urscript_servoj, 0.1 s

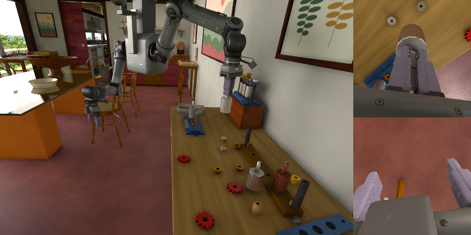R joints 21 -10 -40 84 21 -108 20, 461 41 783, 0 0 -100, 0 -100 0, 94. L joints 149 36 88 83 54 48 35, 144 775 1089, 0 0 -100, 99 -15 0, 11. Torso joints 376. Base. Camera 900 1138 1303, -69 -61 -40, -68 74 4
servoj([0.3664, -0.1705, -0.6917, 1.4697, 0.3605, -1.8772, 0.3575]) # right
rq_move(0) # right
servoj([2.5945, 0.6261, 1.5280, 1.4518, 0.9378, 0.8373, 0.6068]) # left
rq_move(224) # left
set_torso([0.376])
set_base([0.000, 0.000, 0.0000])

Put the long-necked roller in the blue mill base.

servoj([0.3682, -0.1743, -0.6915, 1.4647, 0.3607, -1.8744, 0.3579]) # right
servoj([2.5998, 0.6270, 1.5270, 1.4437, 0.9387, 0.8442, 0.6108]) # left
rq_move(254) # left
set_base([-0.015, -0.054, 0.0017])
